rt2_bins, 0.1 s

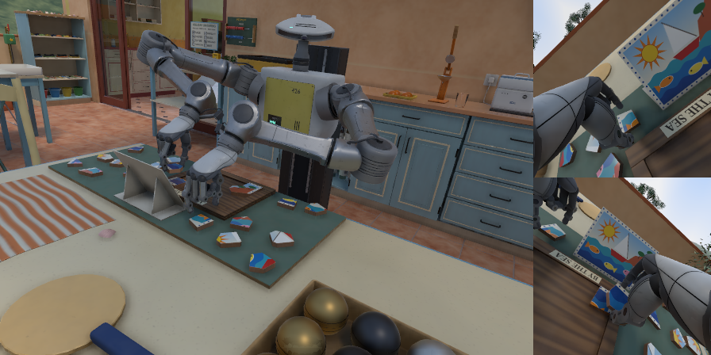R 623 -69 76, 9 0 -100, 100 -2 9, 32, tips 13 16 134, 16 79 135, 7 48 72, -11 45 63. L 716 151 59, 2 -1 -100, -99 11 -2, 37, tips 13 -14 134, 16 -87 135, 7 -47 80, -11 -43 72. Base. Camera 1250 690 444, -77 -52 -37, -58 81 8

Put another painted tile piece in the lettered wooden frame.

0 129 142 126 128 127 141 214 128 128 128 128 128 128 128 128 128 128 128 128 131 130 125 128 129 128 164 128 128 128 128 128 128 128 128 128 128 128 128 128 128 128
